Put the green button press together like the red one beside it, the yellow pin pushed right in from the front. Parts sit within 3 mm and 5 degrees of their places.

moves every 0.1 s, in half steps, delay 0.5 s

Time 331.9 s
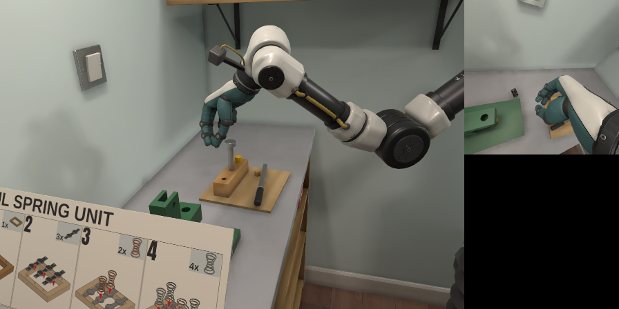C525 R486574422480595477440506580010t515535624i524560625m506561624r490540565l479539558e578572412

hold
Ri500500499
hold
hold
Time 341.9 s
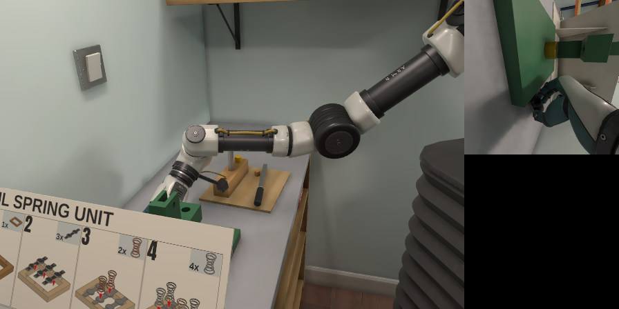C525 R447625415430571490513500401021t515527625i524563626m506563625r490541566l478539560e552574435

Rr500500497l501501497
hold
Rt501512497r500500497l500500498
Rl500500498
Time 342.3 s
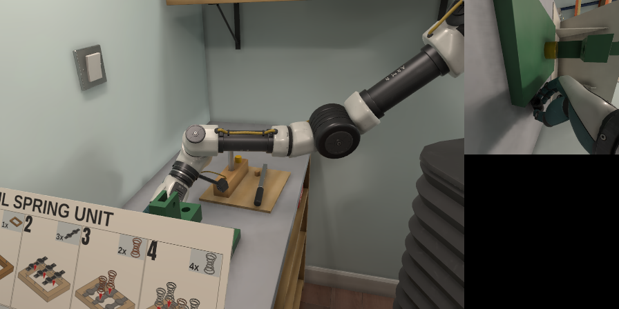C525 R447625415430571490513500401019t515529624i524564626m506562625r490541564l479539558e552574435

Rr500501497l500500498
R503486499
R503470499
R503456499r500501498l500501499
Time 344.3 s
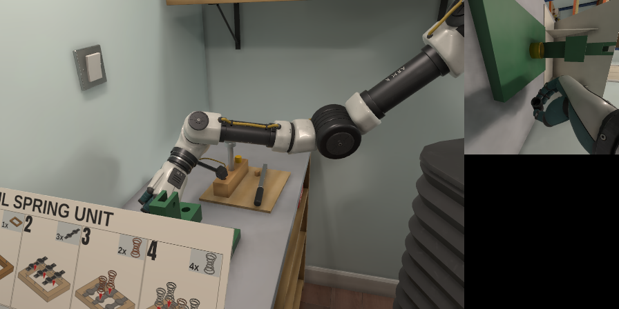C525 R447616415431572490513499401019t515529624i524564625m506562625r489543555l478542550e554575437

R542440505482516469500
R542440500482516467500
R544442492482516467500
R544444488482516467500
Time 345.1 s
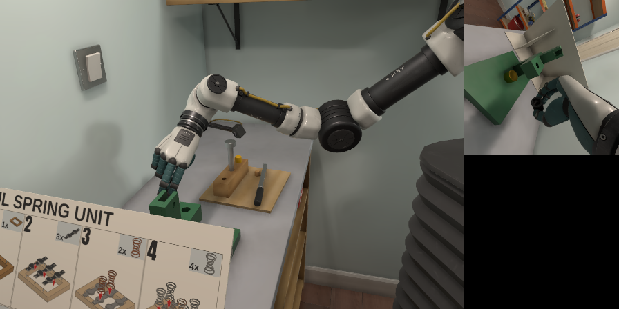C525 R463595418463591482485475404019t515529624i524564625m506562625r489543555l478542550e558576448

R534470461483514465500
R531474459486516464500
R522480459488516465500
R516484463488516465500
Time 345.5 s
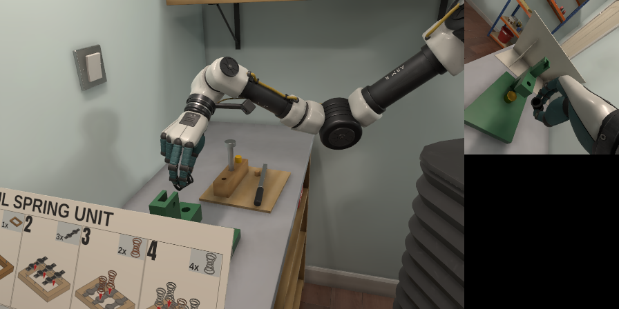C525 R471587413480595475471470409019t515529624i524564625m506562625r489543555l478542550e560576451

R509490467490516466500
R505492471490516466500
R499496475492516465500
R494498480493516463500
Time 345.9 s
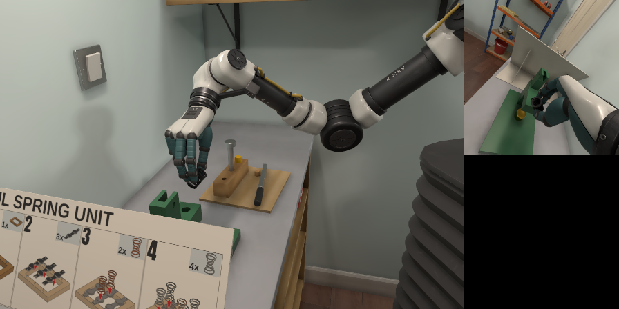C525 R478582405502594466453471417019t515529624i524564625m506562625r489543555l478542550e559577448

R491500482493516463500
R491502487493514463500
R491502491492510465500
R489502495494506466500
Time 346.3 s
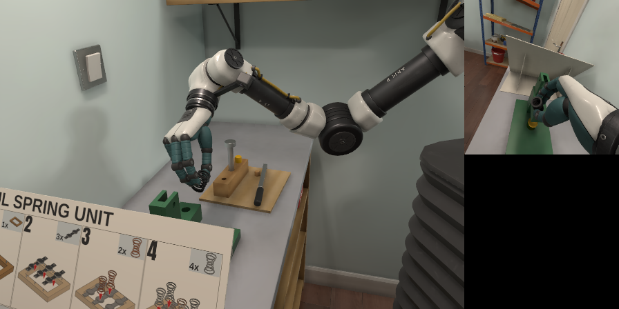C525 R480582400519589459439478424019t515529624i524564625m506562625r489543555l478542550e556576443

R483508498495504473500
R478512500496500480500
R472516502498500490500
R471516504
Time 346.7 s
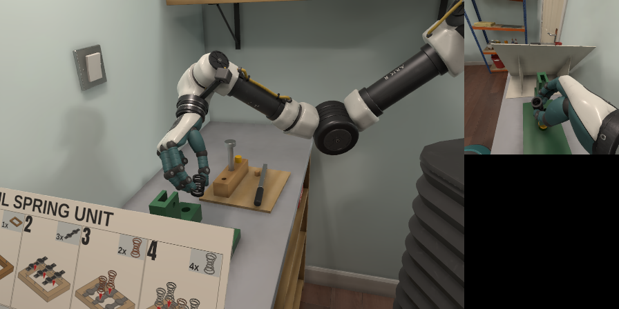C525 R478582397537580452428492431019t515529624i524564625m506562625r489543555l478542550e552573439

R481510502
Rt503512497
hold
hold
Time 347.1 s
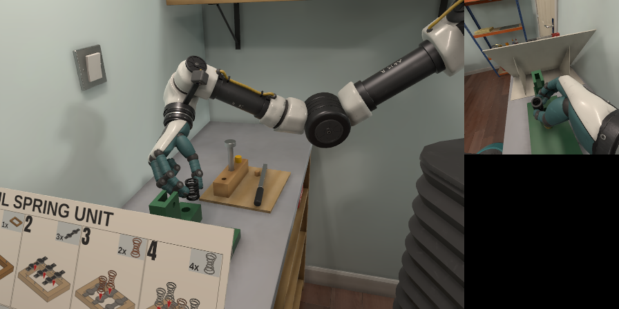C525 R474585397548572450427501432019t515529624i524564625m506562625r489543555l478542550e546566435

R503496499500500500500
hold
hold
R504500497
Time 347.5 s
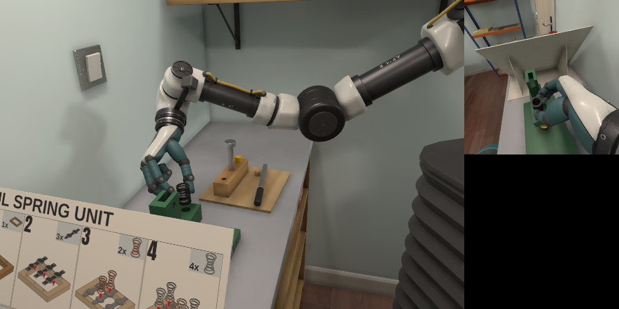C525 R471587397548572450427501432019t516529624i524564625m506562625r489543555l478542550e544563434

R504504497t500512497
R504508497
R503508499499500502500
R503508499
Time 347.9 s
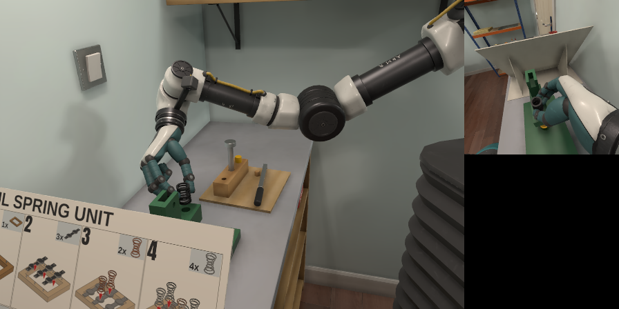C525 R471587397548572450427501432019t516529624i524564625m506561625r489543555l478542550e544563434

R503508499
R503508499
R503508499
R503506499
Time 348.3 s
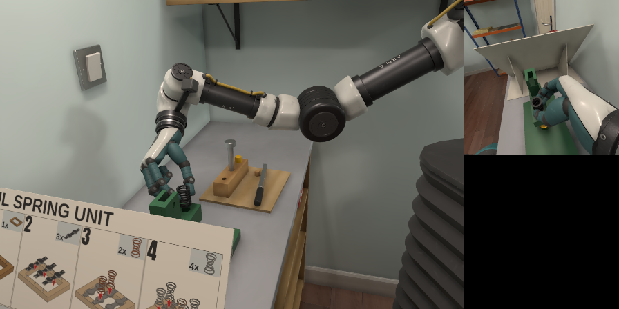C525 R471589397547572449427500432019t515529624i524564625m506562625r489543555l478542550e544564434

hold
hold
R503496499
hold
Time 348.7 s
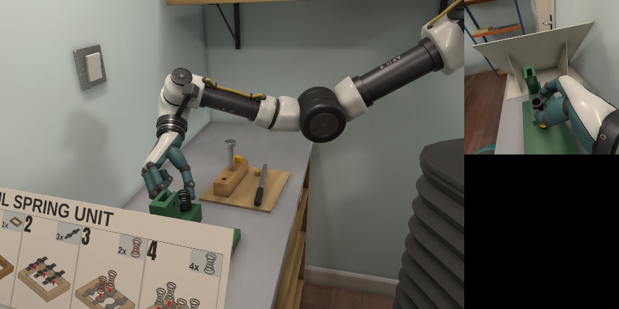C525 R471591397547572449427500432019t515529624i524564625m506562625r489543555l478542550e544564434

hold
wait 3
Rt501506499i500496499m500497499
Rt500501500i500499500m500499500
Rt500498500i500502500m500502500
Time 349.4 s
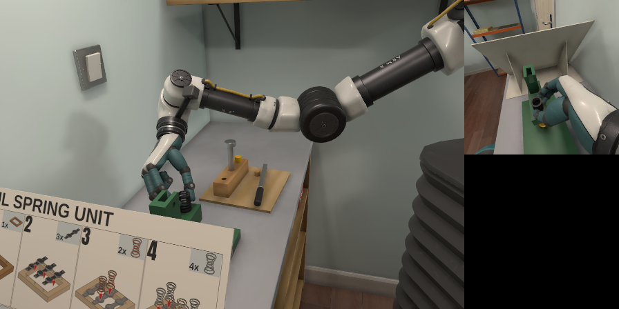C525 R471591397547572449427500432019t515529624i524564625m506562625r489543555l478542550e544564434

Rt500496500i500504500m500504500
Rt500492500i500509500m500511500r500499502l500499501
R504496497t500494500i500507500r500499504l500499503
Rm500506500r500498507l501498506
Rl501500504
Rt500501500r500500503l501500502
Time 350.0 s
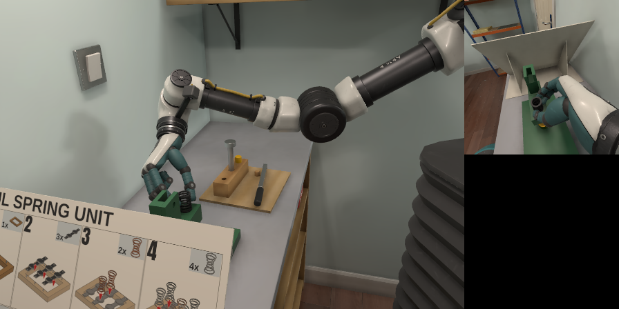C525 R471591397547572449427500432026t515525625i524567625m507565625r489543555l478542551e544564434

Rr500500502l500500502
R499492502r500500502
R493480510
R484468519r500500502l500500502
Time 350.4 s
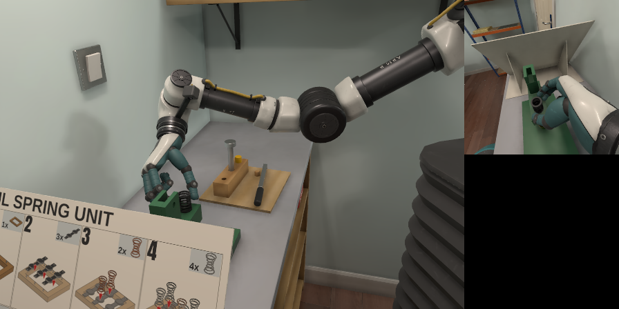C525 R471591397547572449427500432037t515521625i524573625m507573626r490541562l478540556e544564434

R480460524
R481454522l501500501
R482442523
R487440518l501499501
R494444508
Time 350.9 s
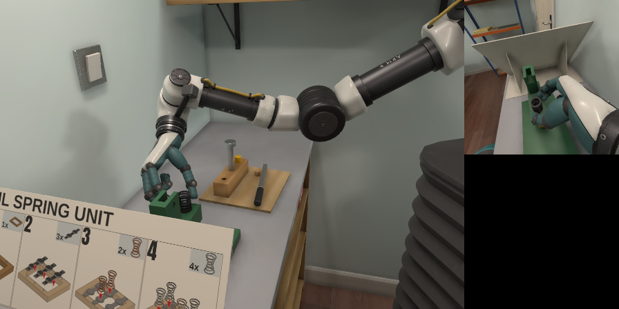C525 R469589399547572449427500432036t515521625i524573625m507573626r490540564l478540558e542561435

R502460501
R504478497
hold
R504496497
